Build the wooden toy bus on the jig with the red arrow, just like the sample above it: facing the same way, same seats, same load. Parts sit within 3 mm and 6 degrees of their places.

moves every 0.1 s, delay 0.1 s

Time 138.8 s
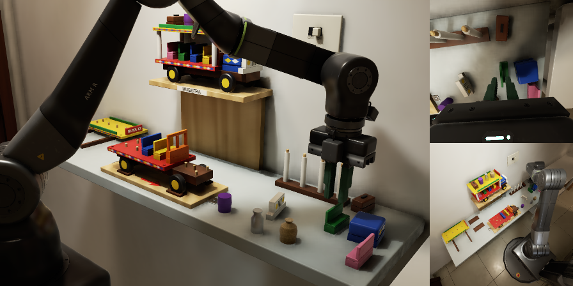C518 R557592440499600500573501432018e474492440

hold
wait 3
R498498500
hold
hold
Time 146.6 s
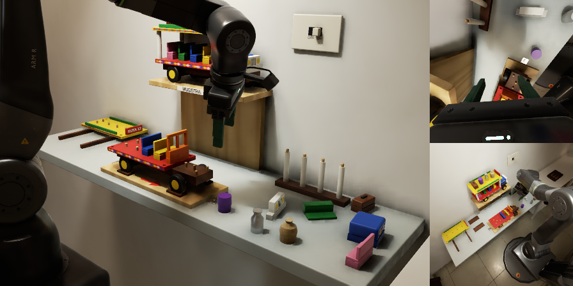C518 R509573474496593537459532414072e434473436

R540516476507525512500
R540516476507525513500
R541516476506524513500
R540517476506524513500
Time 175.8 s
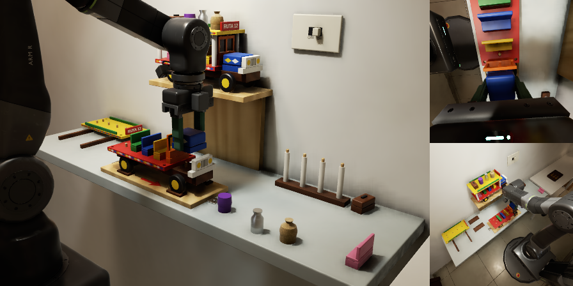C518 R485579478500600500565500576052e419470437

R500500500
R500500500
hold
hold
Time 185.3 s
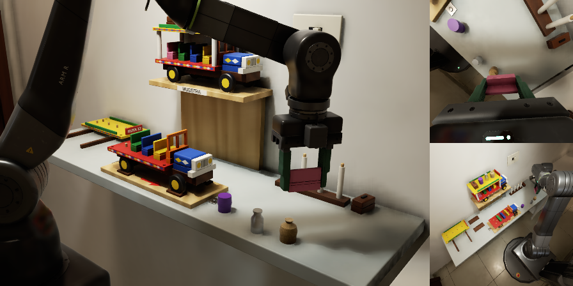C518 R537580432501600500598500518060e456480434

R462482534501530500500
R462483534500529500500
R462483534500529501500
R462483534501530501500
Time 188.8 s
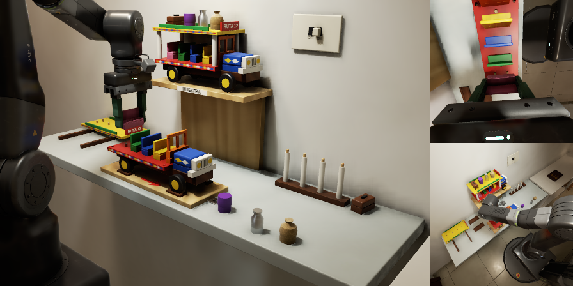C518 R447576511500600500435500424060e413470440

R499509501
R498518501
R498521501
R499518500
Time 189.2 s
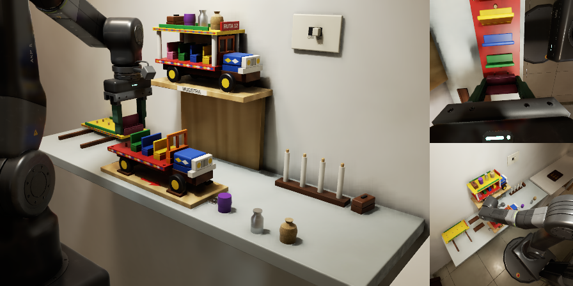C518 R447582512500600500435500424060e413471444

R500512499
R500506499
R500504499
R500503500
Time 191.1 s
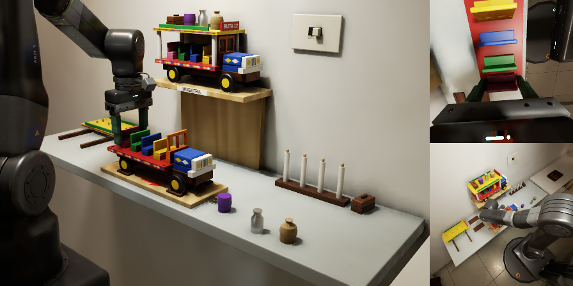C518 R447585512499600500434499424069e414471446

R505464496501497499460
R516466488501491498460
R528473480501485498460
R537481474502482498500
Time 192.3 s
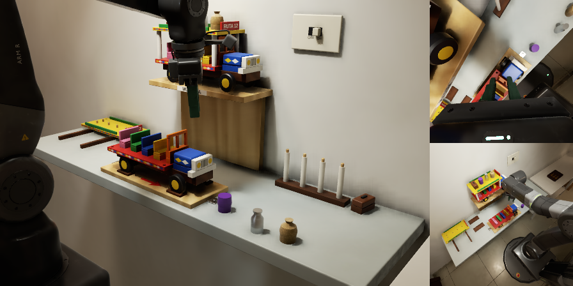C518 R494561482509599512511511401024e414470431

R550494478500477493500
R552494481500477493500
R553494484500477493500
R554496491499478493500
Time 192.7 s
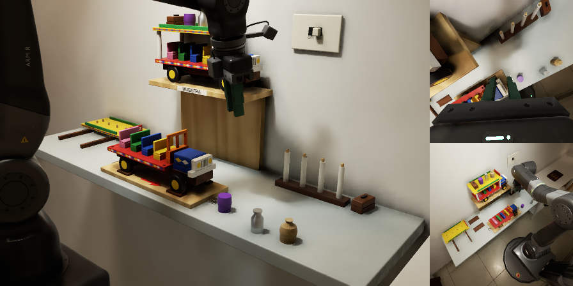C518 R513558474512598516541510409024e422470435

R555498499499480493500
R552505506500482494500
R547513509500484494500
R538522510499488495500
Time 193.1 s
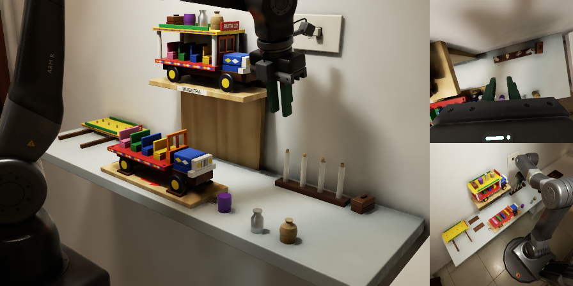C518 R539560475516597520569503428024e443476442

R529528511499492497500
R521531510500495498500
R514531509
R507526507500499498500
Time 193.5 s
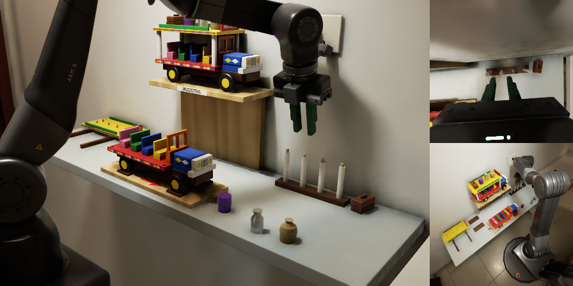C518 R550573479517596521575501434024e456482448

R503520505
R501510502
hold
R499499500
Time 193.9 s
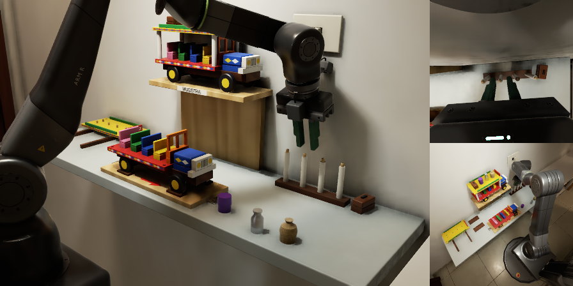C518 R551579481518596521576500435024e458484449

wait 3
R498498500
R497498500
hold
hold
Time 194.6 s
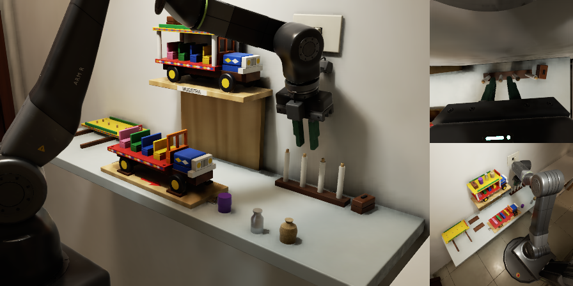C518 R551579481518596521576500435024e458483449

hold
R498507500
R497515501
R497520501
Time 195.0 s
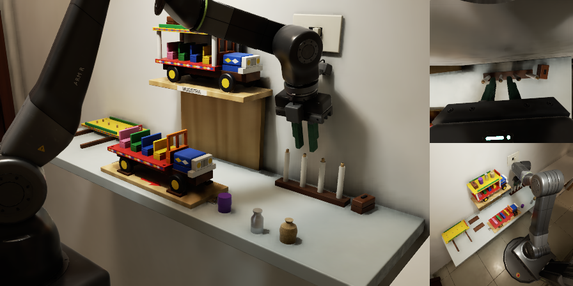C518 R550581481518596521576500435024e458484449

R498522500
R499523500
R499522500
R499519500
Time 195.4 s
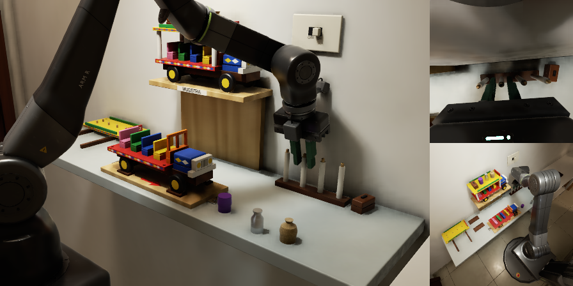C518 R550593481518596521576500435024e463487451

R499516499
R498509499
hold
hold
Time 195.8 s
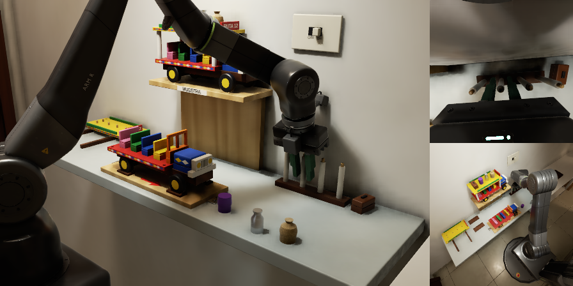C518 R550597481518596521576500435024e465488452

R499499500500500500476
hold
hold
hold
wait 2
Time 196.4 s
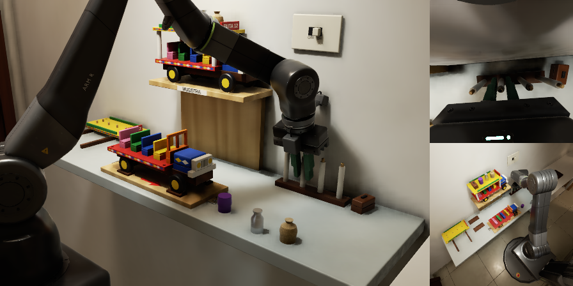C518 R550597481518596521576500435011e465488452

hold
hold
R498489499
R497478498
R494468495
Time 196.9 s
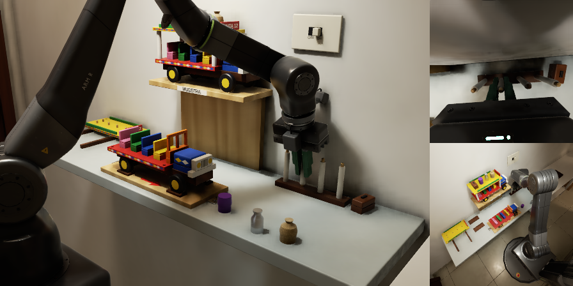C518 R550593481518596521576500435011e462486451

R489463492500499500500
R480462491500496500500
R471466491500492501500
R461472492500487501500
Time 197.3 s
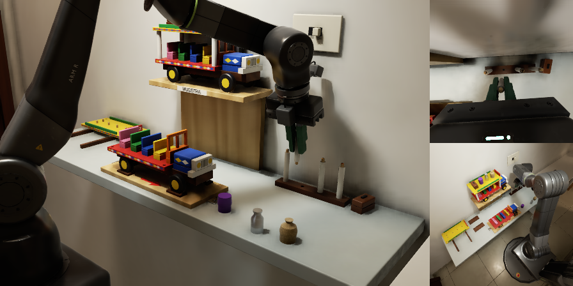C518 R542577477517596522580500439011e451479445

R453480494499484500500
R446487499499483500500
R442492506500483501500
R442494515500485501500
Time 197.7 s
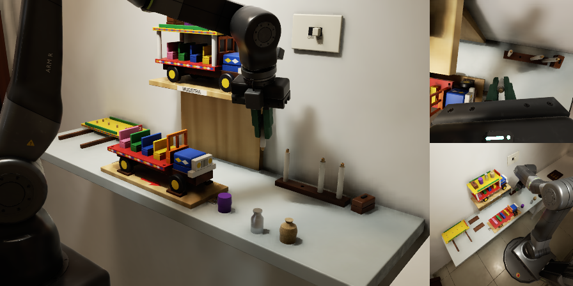C518 R523571476512596524591500458011e438474441

R443495523500488501500
R444497530501491500500
R445497533501494500500
R447497535500495501500
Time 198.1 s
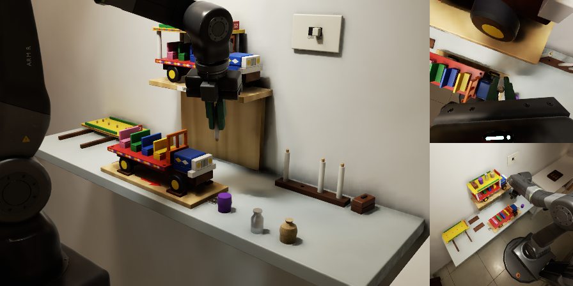C518 R495569488508596526597499474011e418470434

R448497537500496501500
R449497539501497501500
R449497540501498500500
R450498541501498500500
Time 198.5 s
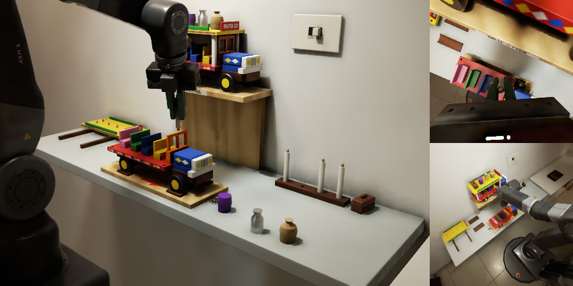C518 R472568504506596526598499479011e411469430

R452498541501498501500
R456499539
R462501534
R474505524
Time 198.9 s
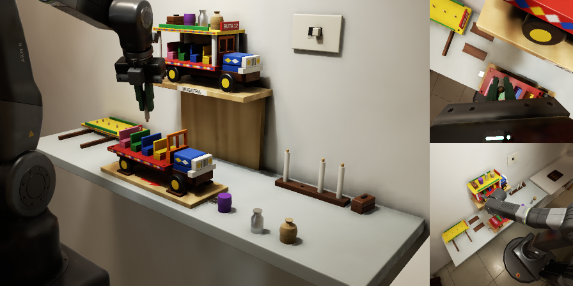C518 R455568519505596527598500481011e411469431

R486508513
R495506506
R498502502
hold
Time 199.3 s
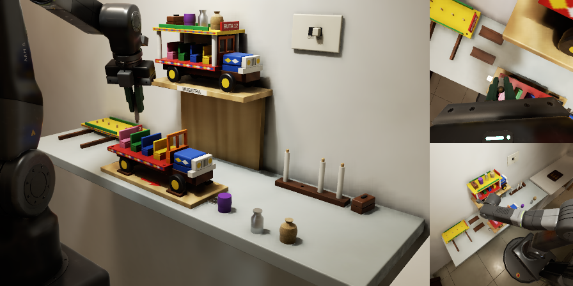C518 R449570524505596527598500481011e411470434

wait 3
R501500500
R502500499
hold
hold
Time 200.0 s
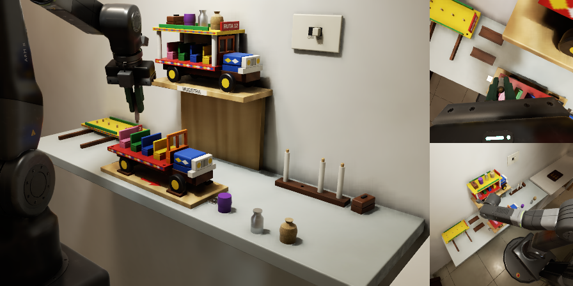C518 R450570524505596527598500481011e411470435

hold
R499511500
R498522500499499499500
R499524500
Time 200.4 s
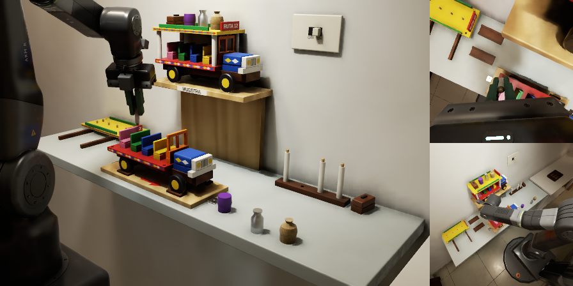C518 R449575524505596526598500481011e412470437

R500520499
R500513499
R500507499
R500504500
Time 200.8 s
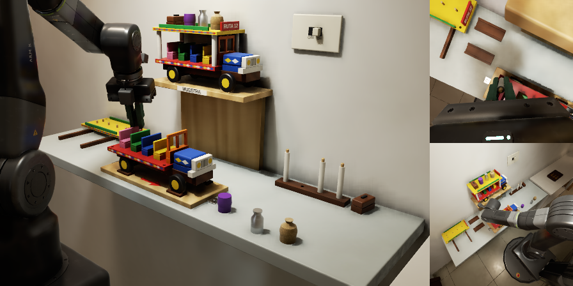C518 R449581524505596526598499482011e413470441

R500503500
hold
R500500499
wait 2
R500501499
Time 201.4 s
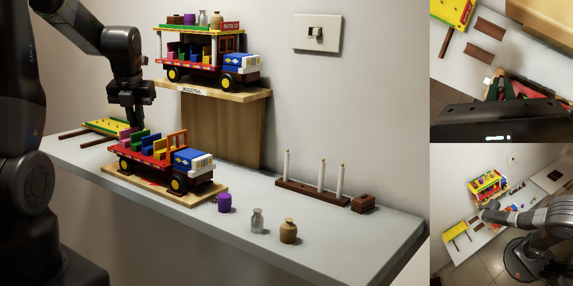C518 R449582524506596526598499482011e413470442

R500503499500500500515
R500502500500500500510
hold
hold
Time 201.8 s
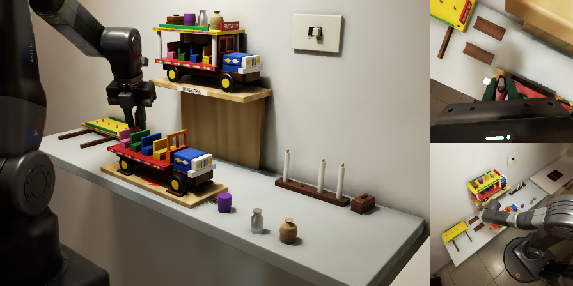C518 R449583524506596526598499482026e413471443

R500500499
hold
hold
hold
R500490499
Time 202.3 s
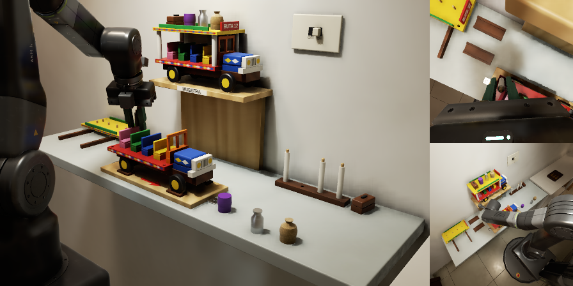C518 R449583524506596526598499482021e413471443

R500478499
R500466500
R502458499500500500503
R510457492500501500500
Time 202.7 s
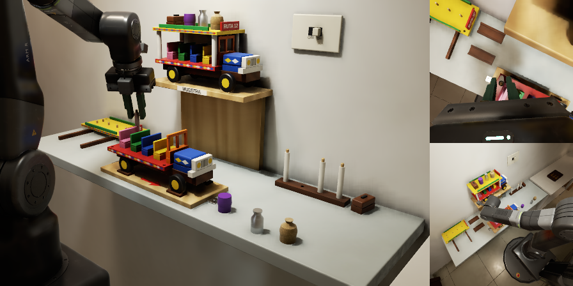C518 R449572524506596526598499482021e412470437

R520463484501502500500
R531475475501502500500
R539486468501503500500
R544494465501504499500
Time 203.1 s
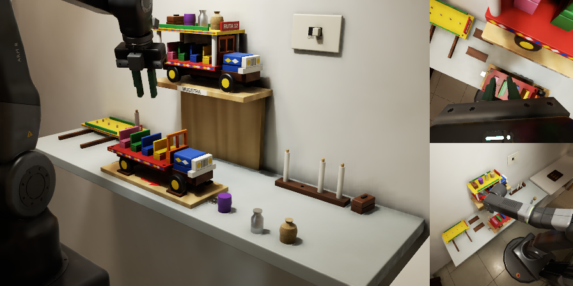C518 R460558515506596528598500479024e409469427

R546500463501504499500
R548505462501503499500
R549507462502504499500
R550509464502504499500
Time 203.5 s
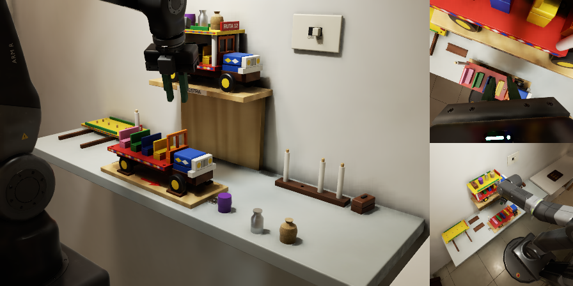C518 R480558499508595530597500474024e409469426

R550509465501504498500
R552510467501504498500
R553512470502505499500
R556513475502505499500
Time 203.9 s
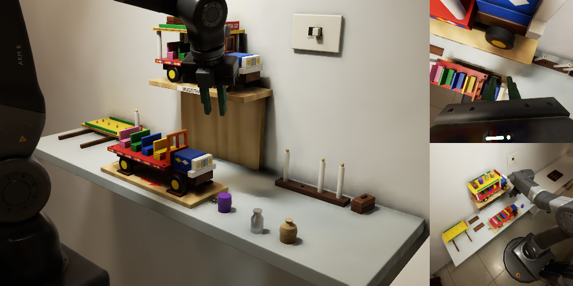C518 R506563483512594533594500467024e420470433

R557514481502505499500
R557517492502505499500
R555519505503505498500
R548520519503505498500
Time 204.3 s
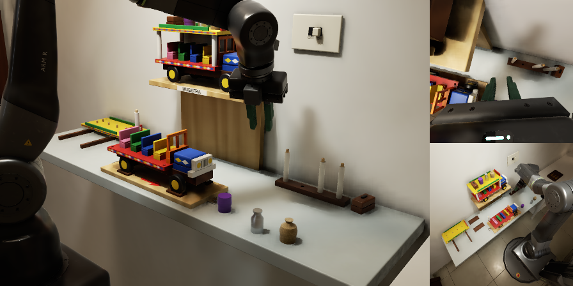C518 R528569479514593535592501461024e435473438

R537520528502504499500
R523518524501503499500
R511515514501502499500
R503508506
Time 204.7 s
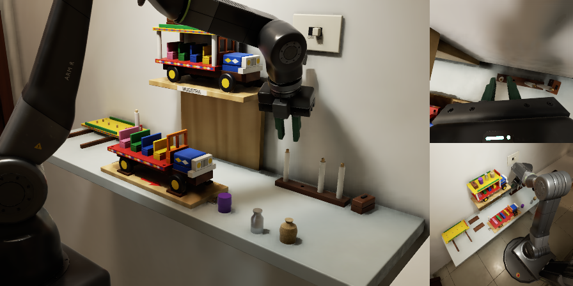C518 R542577488517592536590501457024e451480446

hold
R498500501
hold
R499500500
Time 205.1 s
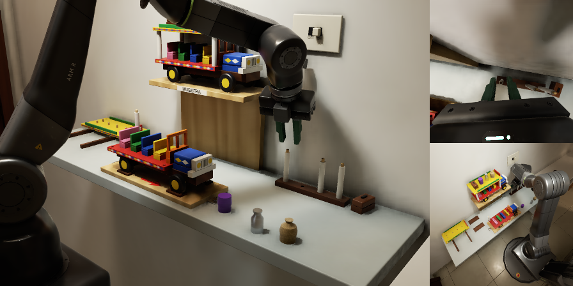C518 R543578489517591537590501456024e453480447

hold
hold
R498499500
hold
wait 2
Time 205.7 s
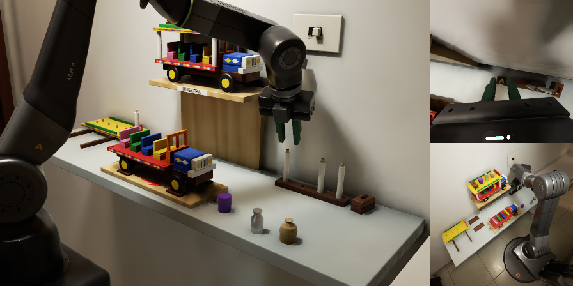C518 R542579489517591537590501456024e453480447

R499507500
R498515501
R498520501
R498521500500500499500
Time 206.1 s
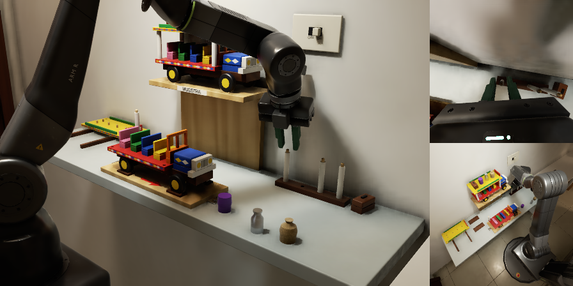C518 R542584490517591537590501456024e455482449

R499522500
R499522500
R499520500
R499516499
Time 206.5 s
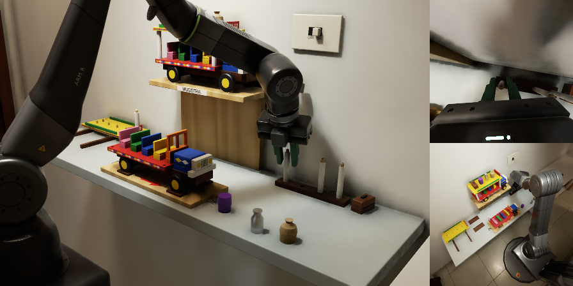C518 R542594490518591537590500456024e459484451

R498509499
hold
R499499500
R499499500500500500476
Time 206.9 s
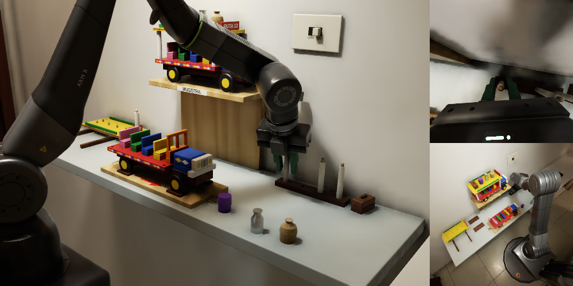C518 R542597490518591537590500456024e460485451

hold
hold
hold
hold
hold
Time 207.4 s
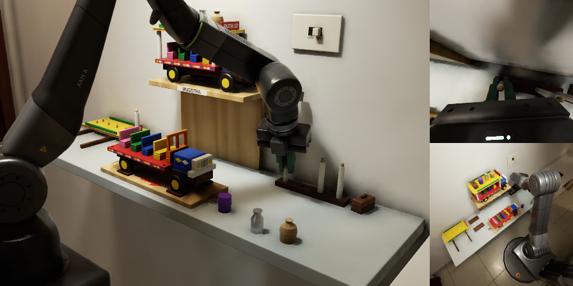C518 R542597490518591537590500456011e460485451

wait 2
R499490499
R498481497
R495472493
R492468488
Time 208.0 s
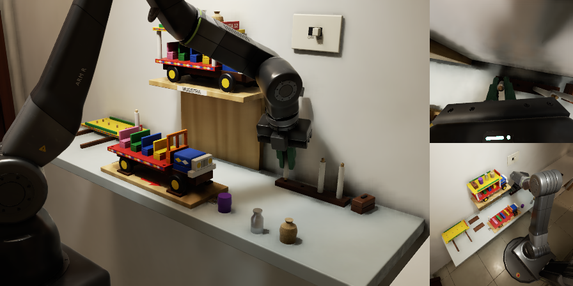C518 R542592489518591537590500456011e456482449

R489465485
R484464484
R474466484
R465469486499501500500
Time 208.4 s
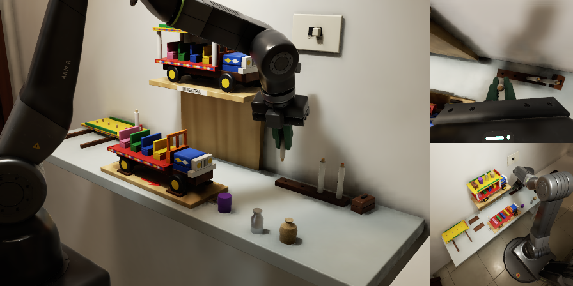C518 R536576482518591537590500456011e444476442

R455475493499503500500
R447482500500504501500
R446487509500506501500
R448491517500508501500
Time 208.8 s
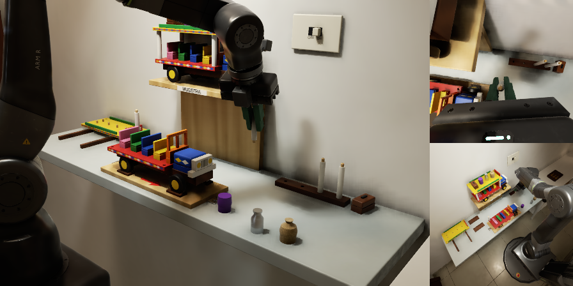C518 R519567479520591536588500452011e427471436

R450494522500509500500
R453496524500510500500
R458502522501509501500
R466508518501507501500
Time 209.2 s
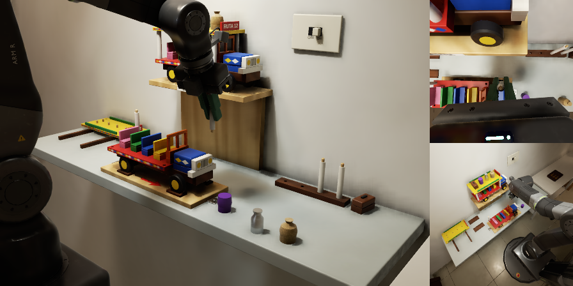C518 R494564489525591532579499439011e409469426

R479513512501505500500
R490514506
R497509502
hold
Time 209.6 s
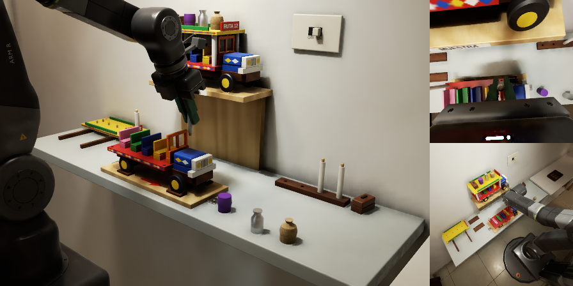C518 R486570494527591531576500435011e408469426

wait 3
R500500500
hold
R501500500
hold
hold
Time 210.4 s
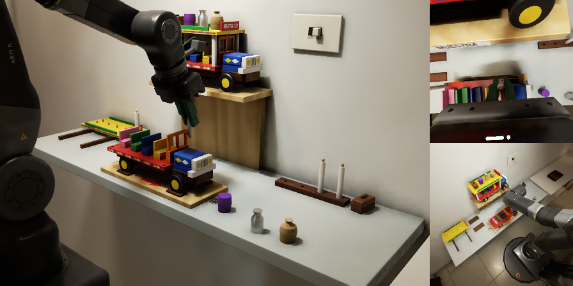C518 R486570494527591531576500435011e408469426

hold
R498511501499500501500
R498521501
R499524501
